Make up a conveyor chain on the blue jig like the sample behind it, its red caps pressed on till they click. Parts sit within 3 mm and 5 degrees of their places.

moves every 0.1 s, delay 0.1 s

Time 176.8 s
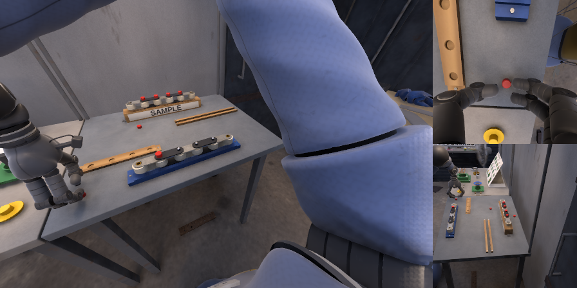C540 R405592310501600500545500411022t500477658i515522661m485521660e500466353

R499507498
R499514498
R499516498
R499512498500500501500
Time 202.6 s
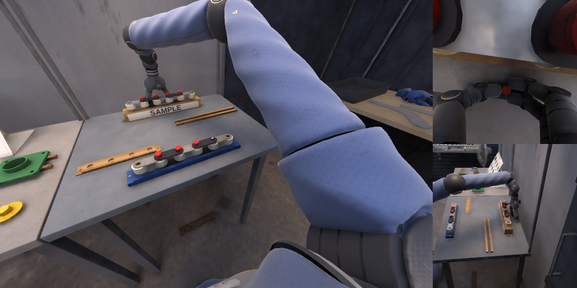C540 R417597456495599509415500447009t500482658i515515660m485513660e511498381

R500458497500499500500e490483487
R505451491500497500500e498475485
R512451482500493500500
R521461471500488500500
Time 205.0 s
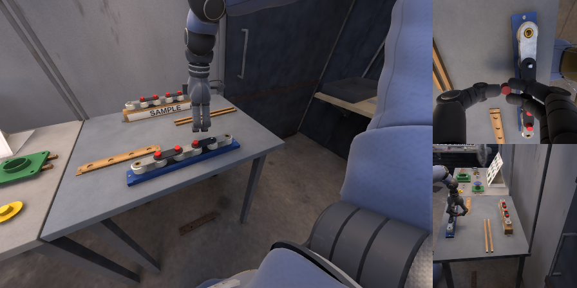C540 R486576364490599498533502406009t500483659i515514660m485513660e604470358

R513503480498492499500e514505497
R506501490499496499500
R502500496
hold
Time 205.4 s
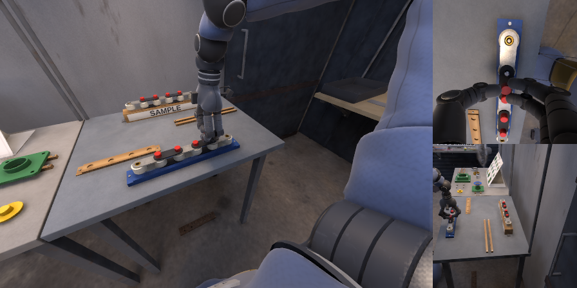C540 R492578355491599496545500411009t500483659i515514660m485513660e610471356

hold
R503499501499500498500
R507500503498500496500
R509502504497500495500
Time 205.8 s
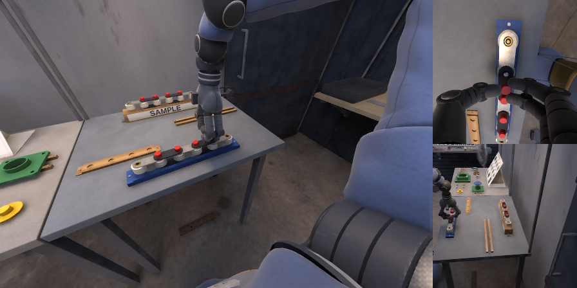C540 R493579355492600495545499411009t500483659i515514660m485513660e609471356

R509503504497500494500
R506504503
R502505500499500498500
R501506499
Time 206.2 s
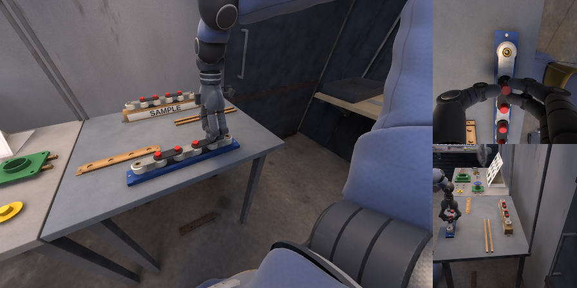C540 R497580357499600491545493411009t500483659i515514660m485513660e607471357

R500506499
hold
hold
hold
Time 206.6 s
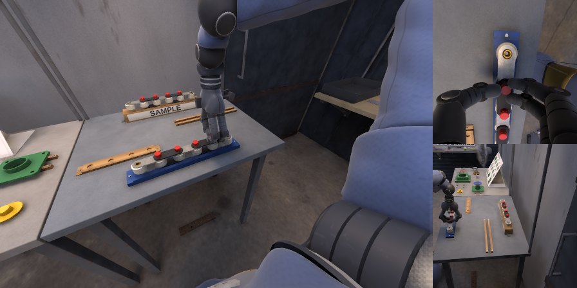C540 R498583357500600490545491411009t500483659i515514660m485513660e606472358

hold
Rt500502499m500499500
Rt500501500i500499499
Rt500499500i500501500m500501500
Rt500498500i500502500m500502500
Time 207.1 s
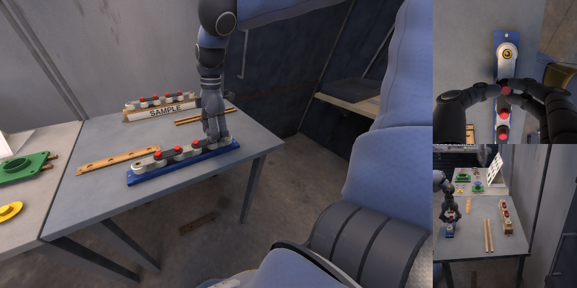C540 R498583357500600490545492411009t500482659i515515660m485513660e606472358

Rt500496500i500504500m500504500
Rt500495500i500505500m500505500
Ri500506500m500507500
Ri500504500
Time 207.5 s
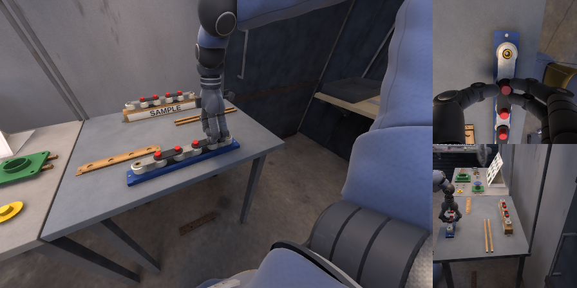C540 R498583357500600490545492411018t500478659i515519660m485517660e606472358

hold
hold
hold
R500494498502500500500
R500489497503500500500
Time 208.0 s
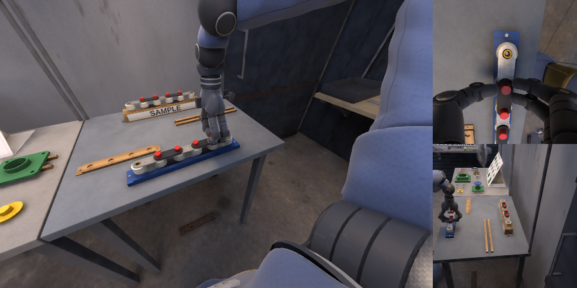C540 R498583357500600490545492411023t500477659i515522660m485522660e606472358

R502488492504500500500e505492490
R505491487506500499500
R506497486505499499500
R504503489503499500500
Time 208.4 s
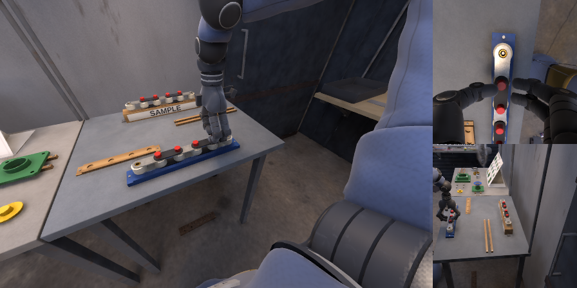C540 R499579355500600497545497411023t500477659i515522660m485522660e607468354

R502509494
R500513498
R499515499
R500517498t500498504
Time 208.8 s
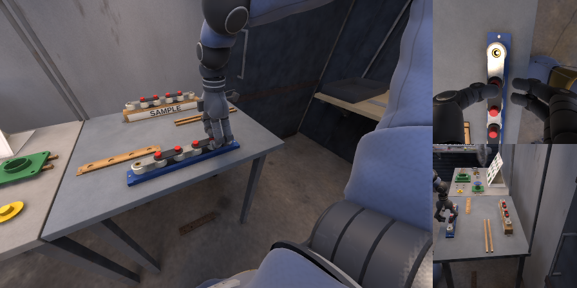C540 R500582353499600500546501411021t500479655i515522660m485522660e608468354

R501516497499500499500t500497507
R501512496t500495510
R502503496t500495512e500501499
R502494496t500494513e502497495
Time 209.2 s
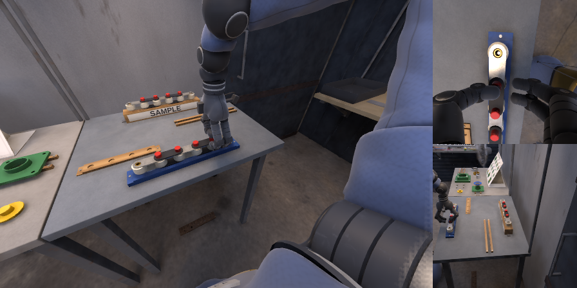C540 R499583353499600502545502411019t500480651i515522660m485522660e608469355

R501489496t500494511
R500487498t500494507
R499490499
Rt500501497
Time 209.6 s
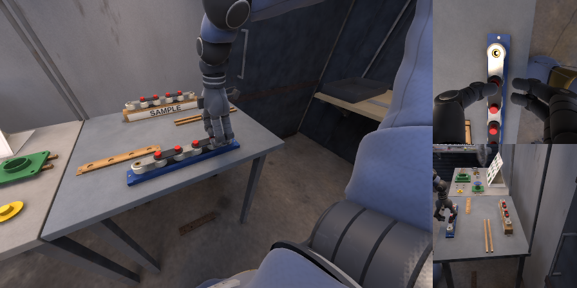C540 R500578352500600500545500411025t500474664i515522660m485522660e609467352

Rt500503494
hold
R500497499t500498497i500503500m500503500
R500492500t500490500i500511500m500511500
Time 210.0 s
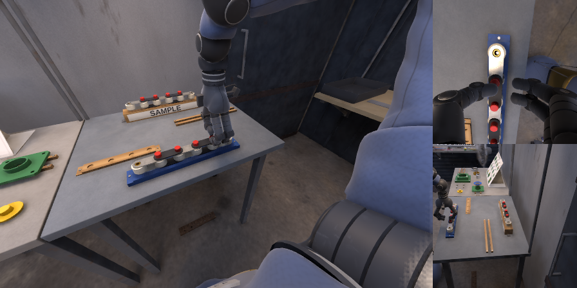C540 R500577352500600500545500411023t500476660i515522660m485522660e609466352

R502486501t500490500
R508479504
R515475510e520500486
R525478519t500499499e527505485
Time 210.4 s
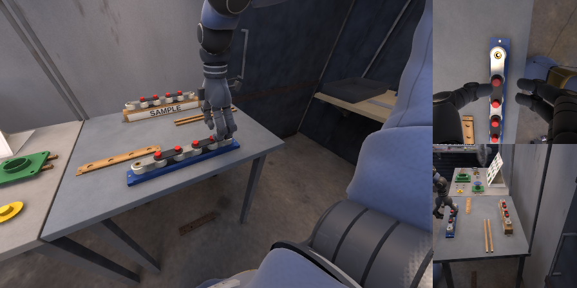C540 R502572353500600500545500411042t500467659i515532660m485531660e612466349

R533483524e530511488
R532488524e527512491
R528490521e522510492
R520493515
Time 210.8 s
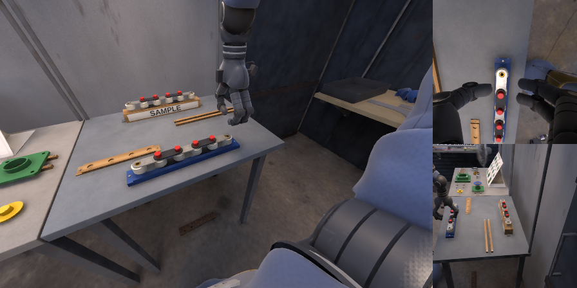C540 R514564363499600499545500411044t500466658i515533660m485532660e624469344

R513495509
R506497504
hold
hold
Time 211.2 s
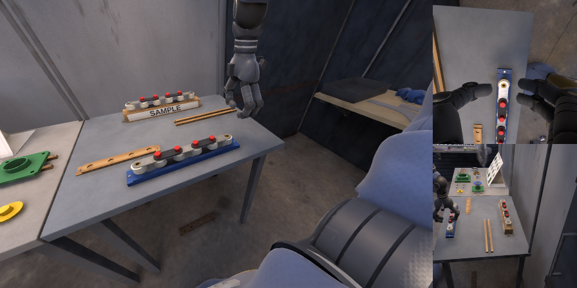C540 R521562369499600499545500411044t500466658i515533660m485532660e628472342

hold
hold
hold
hold
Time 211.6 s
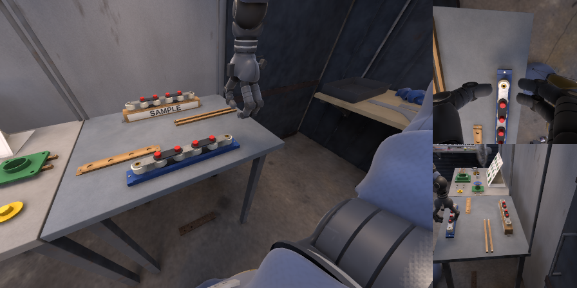C540 R521562369500600500545500411044t500466658i515533660m485532660e628471342

hold
hold
hold
hold
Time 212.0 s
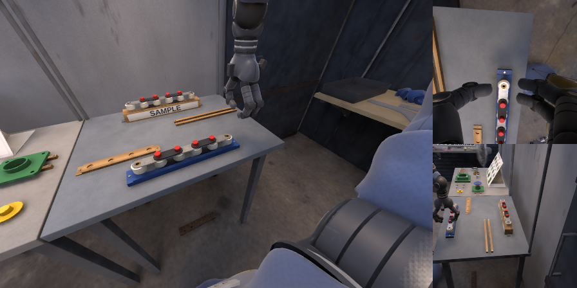C540 R521562369500600500545500411044t500466658i515533660m485532660e628471342

hold
hold
hold
hold
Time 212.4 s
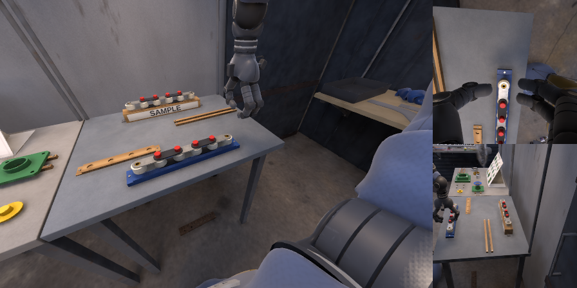C540 R521562369500600500545500411044t500466658i515533660m485532660e628471342

done
